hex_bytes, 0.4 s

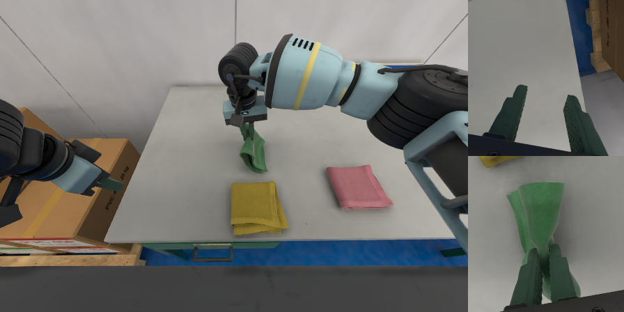R 45 354 356, 17 99 0, -99 17 -1, 10. L -286 321 179, 0 96 26, -87 -13 47, 41. Base. Head 0 52. Camera 1266, 0 79 62, 100 0 0

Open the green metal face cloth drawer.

81770F6AF6F87EF801F34800800800800800800A07800800800800800
